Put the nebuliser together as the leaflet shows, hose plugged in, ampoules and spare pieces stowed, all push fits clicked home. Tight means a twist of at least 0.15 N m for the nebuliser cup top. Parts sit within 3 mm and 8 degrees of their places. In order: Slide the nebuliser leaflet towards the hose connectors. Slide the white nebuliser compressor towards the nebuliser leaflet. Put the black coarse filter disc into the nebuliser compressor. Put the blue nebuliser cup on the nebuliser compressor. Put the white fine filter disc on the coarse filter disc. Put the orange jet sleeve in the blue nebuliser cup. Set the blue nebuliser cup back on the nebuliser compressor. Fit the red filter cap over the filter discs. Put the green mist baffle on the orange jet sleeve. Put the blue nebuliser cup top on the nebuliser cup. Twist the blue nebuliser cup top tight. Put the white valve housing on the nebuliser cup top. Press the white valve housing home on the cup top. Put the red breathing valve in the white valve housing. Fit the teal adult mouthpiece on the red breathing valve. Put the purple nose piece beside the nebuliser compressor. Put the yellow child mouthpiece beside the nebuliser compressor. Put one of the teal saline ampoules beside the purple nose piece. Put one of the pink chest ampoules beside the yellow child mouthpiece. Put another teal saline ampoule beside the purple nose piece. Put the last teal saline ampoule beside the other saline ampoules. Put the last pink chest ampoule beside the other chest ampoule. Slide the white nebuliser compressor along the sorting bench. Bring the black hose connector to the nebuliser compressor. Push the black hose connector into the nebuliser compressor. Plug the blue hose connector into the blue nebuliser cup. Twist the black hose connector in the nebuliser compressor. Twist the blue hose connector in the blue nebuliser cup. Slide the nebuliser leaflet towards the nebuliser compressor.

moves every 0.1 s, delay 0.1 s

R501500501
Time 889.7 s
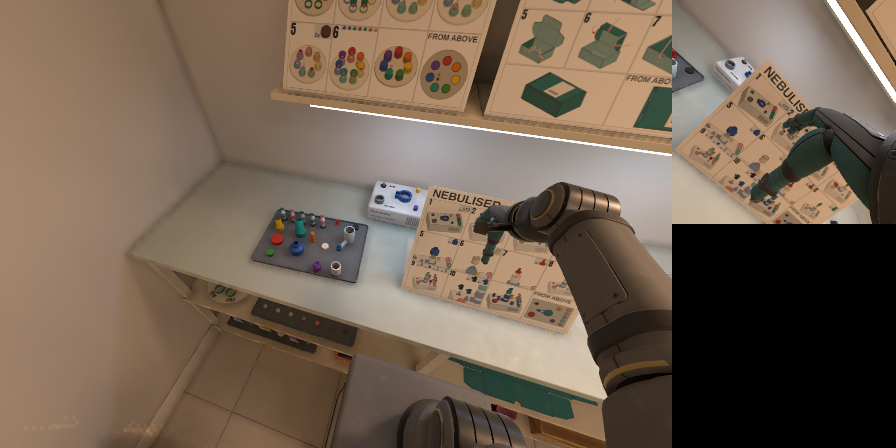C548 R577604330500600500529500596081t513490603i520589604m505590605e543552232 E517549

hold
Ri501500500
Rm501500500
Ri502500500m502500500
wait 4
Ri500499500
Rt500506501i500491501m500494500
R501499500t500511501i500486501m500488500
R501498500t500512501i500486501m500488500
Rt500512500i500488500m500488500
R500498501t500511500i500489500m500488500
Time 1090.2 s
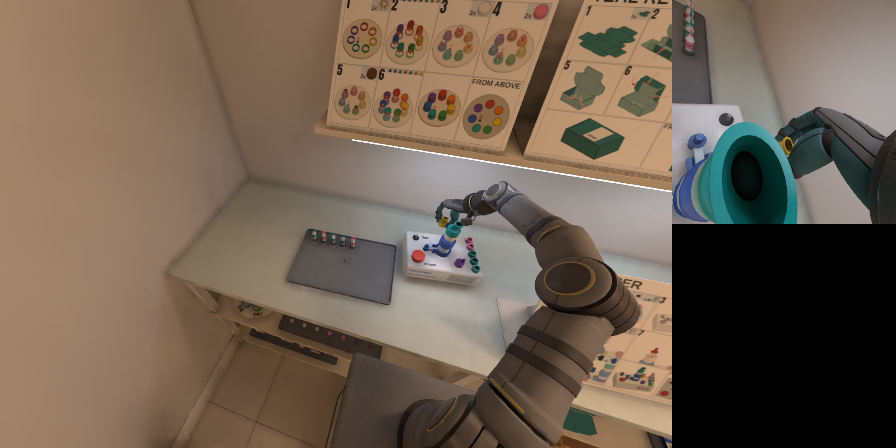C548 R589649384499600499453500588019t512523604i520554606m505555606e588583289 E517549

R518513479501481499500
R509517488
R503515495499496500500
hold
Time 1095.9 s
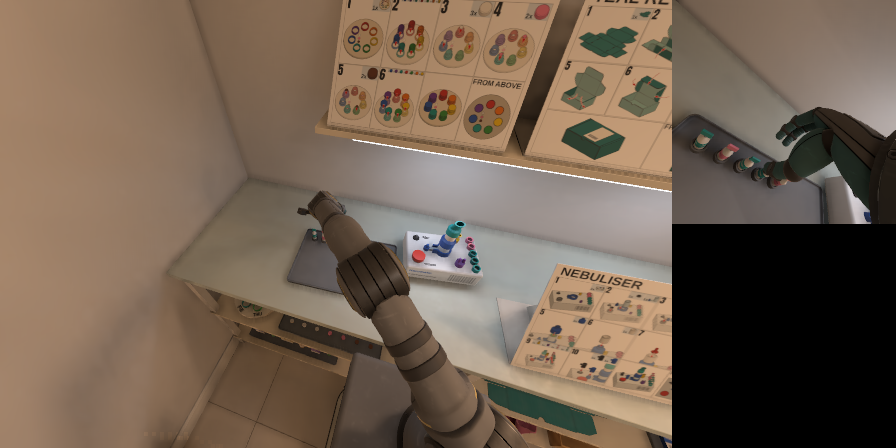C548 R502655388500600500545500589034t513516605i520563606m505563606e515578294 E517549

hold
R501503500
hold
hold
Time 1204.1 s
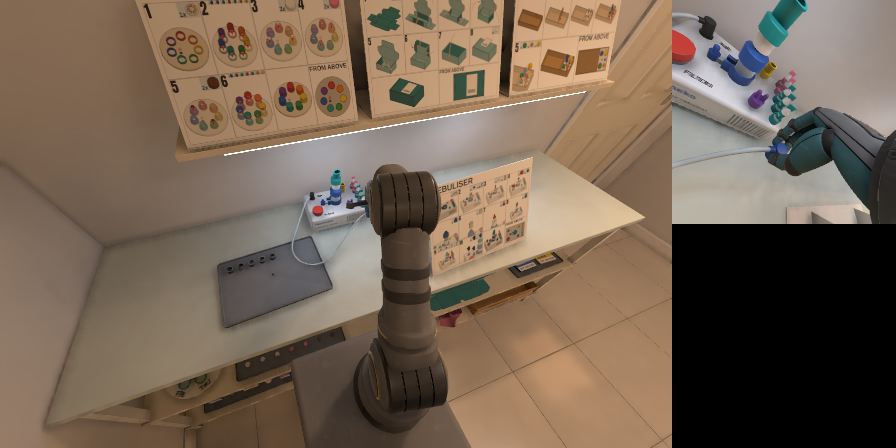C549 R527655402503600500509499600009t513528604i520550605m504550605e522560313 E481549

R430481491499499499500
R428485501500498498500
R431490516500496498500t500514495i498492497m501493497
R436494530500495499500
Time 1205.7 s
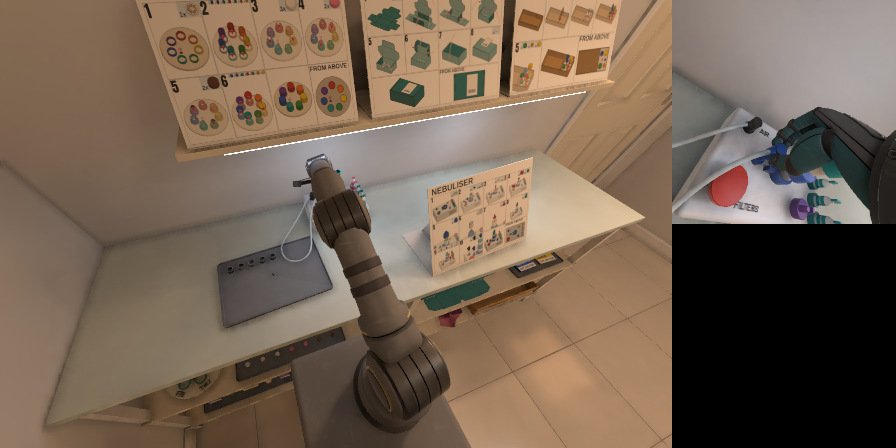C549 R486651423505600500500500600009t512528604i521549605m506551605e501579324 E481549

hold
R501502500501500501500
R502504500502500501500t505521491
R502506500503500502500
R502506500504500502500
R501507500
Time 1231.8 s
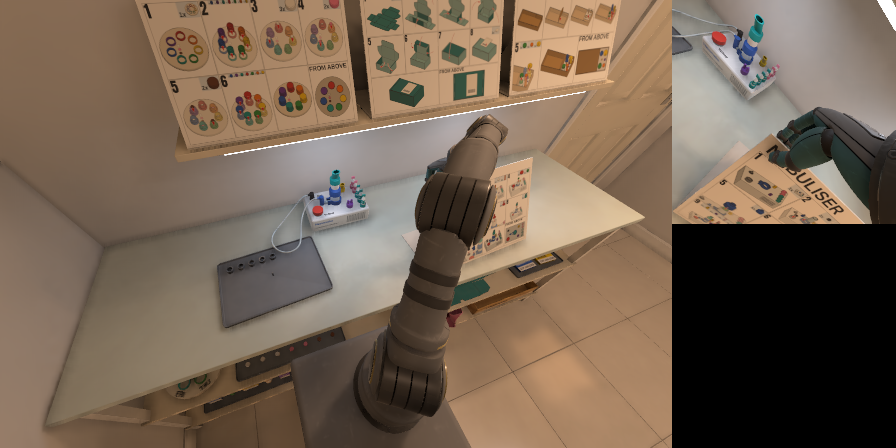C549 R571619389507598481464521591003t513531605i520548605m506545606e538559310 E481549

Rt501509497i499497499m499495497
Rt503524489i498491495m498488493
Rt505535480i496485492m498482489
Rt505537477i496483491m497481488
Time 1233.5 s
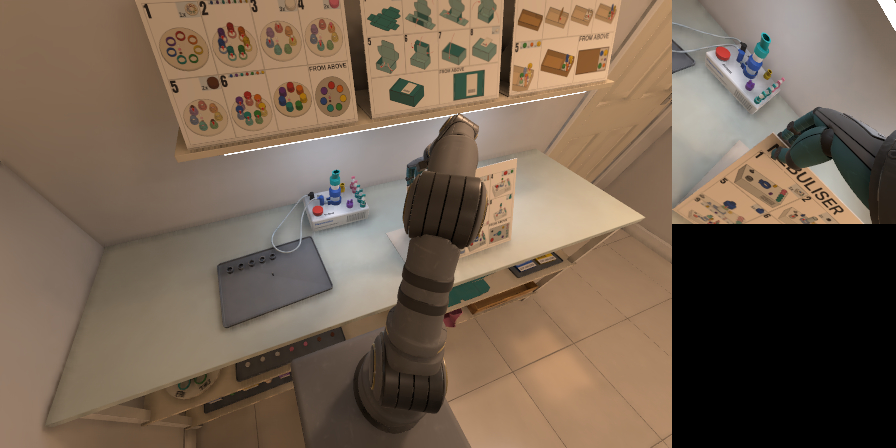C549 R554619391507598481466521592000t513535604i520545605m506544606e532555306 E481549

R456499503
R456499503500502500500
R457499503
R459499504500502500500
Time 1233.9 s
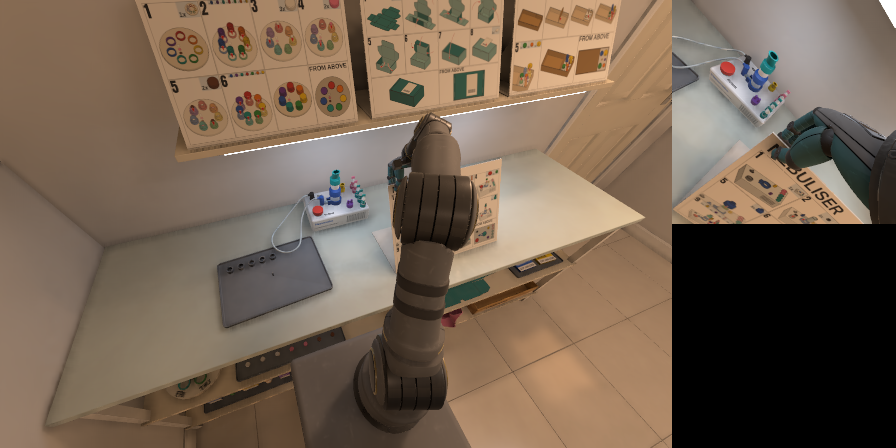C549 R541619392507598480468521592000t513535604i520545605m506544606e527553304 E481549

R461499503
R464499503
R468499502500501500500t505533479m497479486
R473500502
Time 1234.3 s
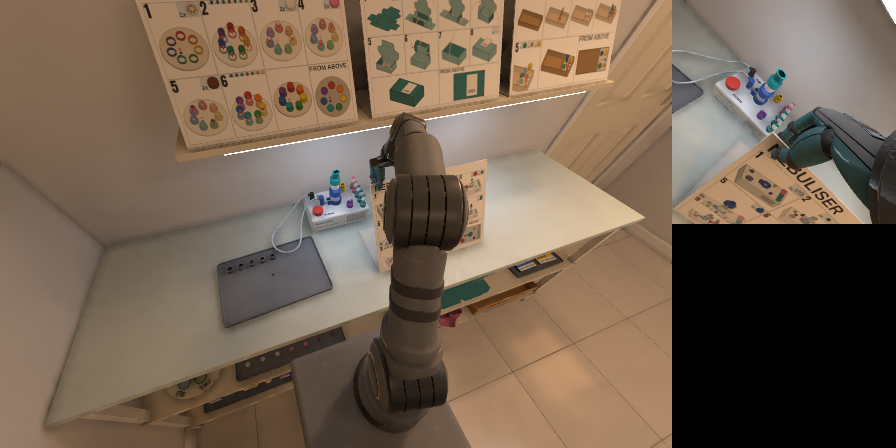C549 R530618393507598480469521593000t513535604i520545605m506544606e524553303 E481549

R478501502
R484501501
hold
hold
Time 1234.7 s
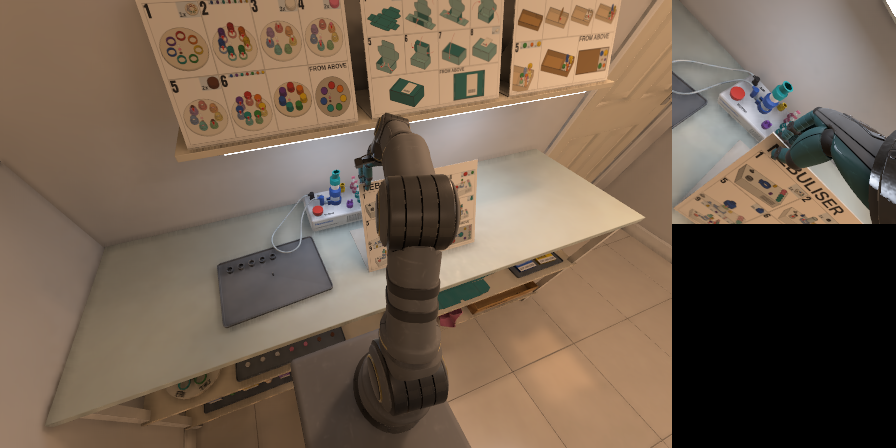C549 R521619393507598480470521593000t513535604i520545605m506544606e522553303 E481549

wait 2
R500499501t504526486i497487494m498484490
Rt501510496i499495498m499494497
R500498501t500499500i500501500m500501500
R500497500t500499500i501501500m500501500
R500492501t500499500i500502500m500502500
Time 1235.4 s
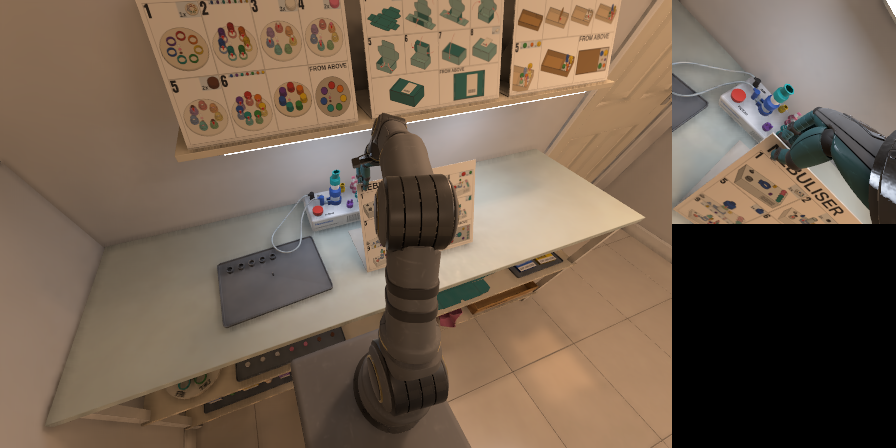C549 R520619394507598480470521593000t513534604i519545605m505545606e521553303 E481549

R500486501t500499499i500502499m500502499
R500479502t500495500i500505500m500506499
R500475502t500490500i500512500m500512499
R499474502i500510500m500509499
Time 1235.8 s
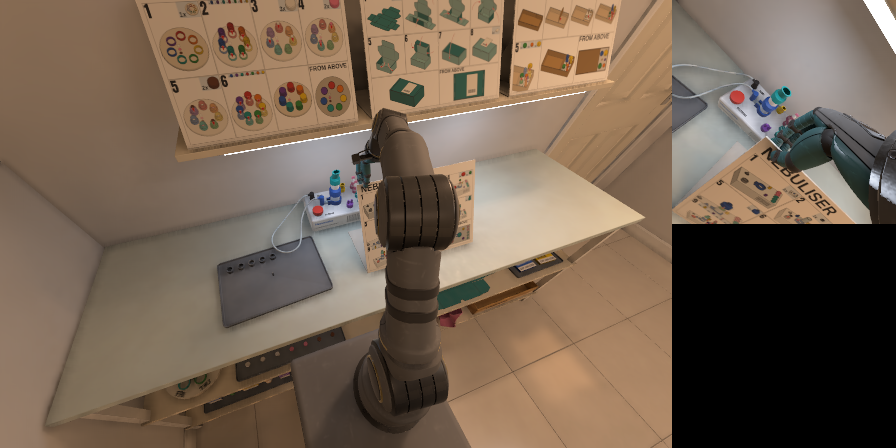C549 R520616394507598480470521593003t513532604i520548605m506548606e522553302 E481549

R499477502i500505500m500505500
R500484501
hold
Ri500499500
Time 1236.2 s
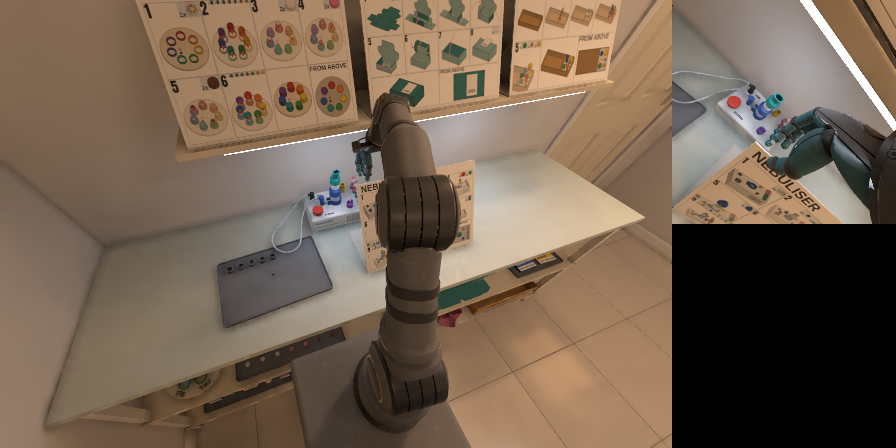C549 R519609394507598480470521593022t513523604i520558605m506557605e522553302 E481549

hold
R500500501
hold
R499500499501501500500t500496500i500503500m500503500
R496500493502503502500t500490500i500509500m500509500
R491498484503504504500t500488500i500511500m500510500
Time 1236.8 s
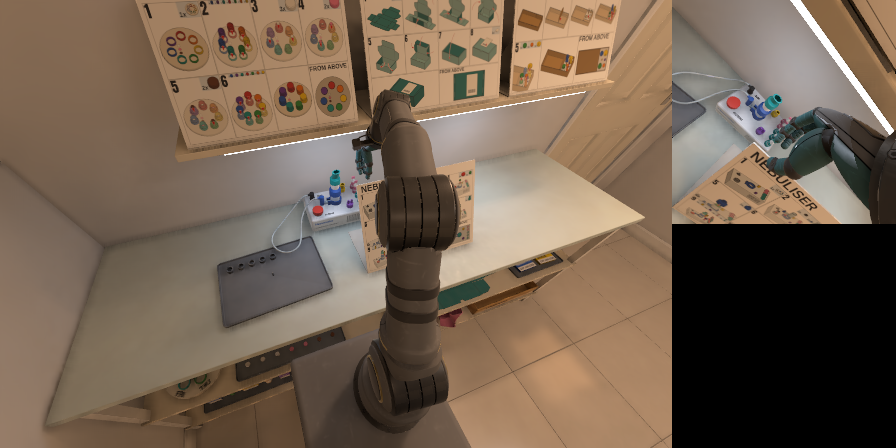C549 R519607394507598480470521593023t513522604i520557605m506558605e522553302 E481549

R487494472504503505500m500508500
R485490462505500505500
R486487455505498503500
R489487452505497501500
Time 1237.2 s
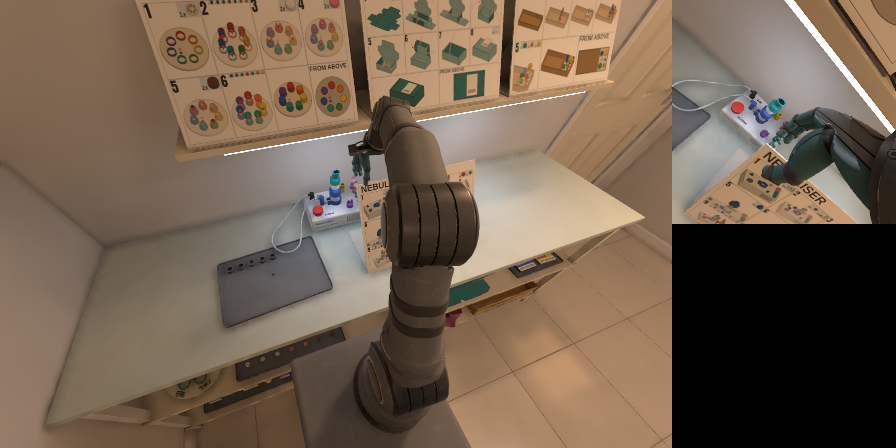C549 R517607389503599483472517595043t512511604i520567605m506567605e523549293 E481549

R493489455503497499500
R496491460502498498500
R498493469
R498495477501499499500
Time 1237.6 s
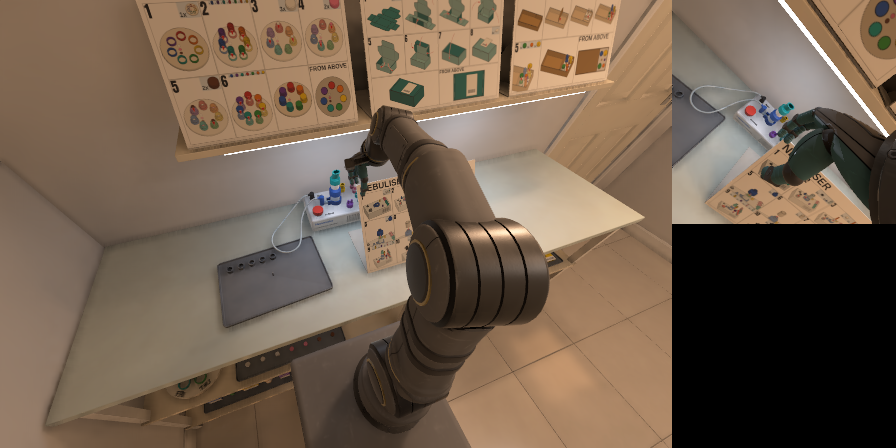C549 R513602374502599489469511595045t512510604i520568605m506568605e527545277 E481549

R499497486
hold
hold
hold
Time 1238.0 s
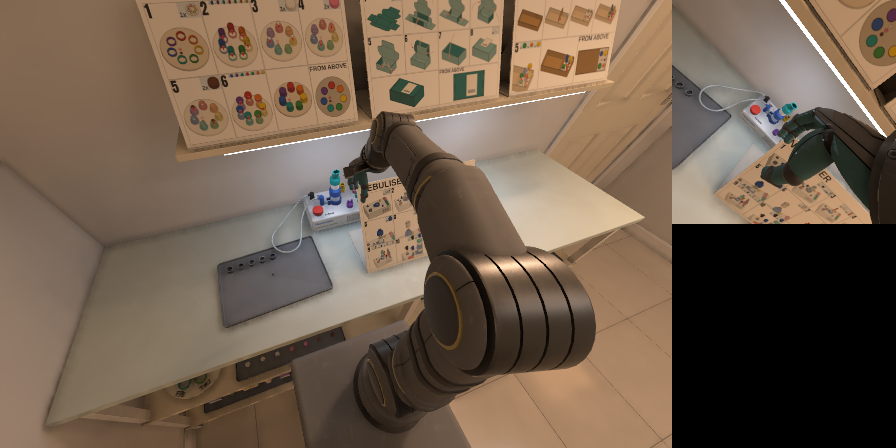C549 R512601368503600491469510594045t512510604i520568605m506568605e529545271 E481549

hold
hold
hold
hold
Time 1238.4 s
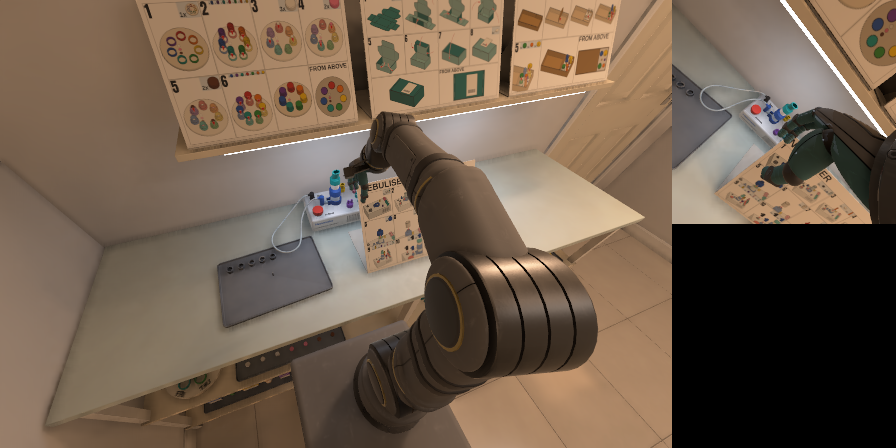C549 R512601367503599490469510594045t512510604i520568605m506568605e529545270 E481549

hold
hold
hold
hold
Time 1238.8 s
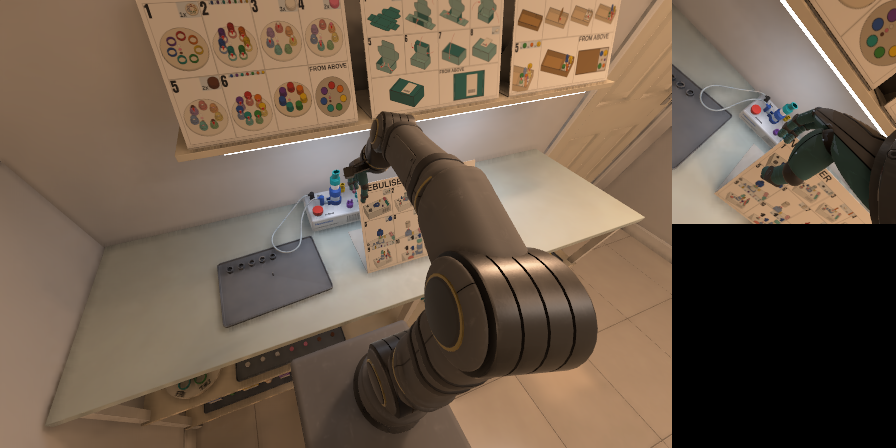C549 R512601367503599490469510594045t512510604i520568605m506568605e529545271 E481549

done
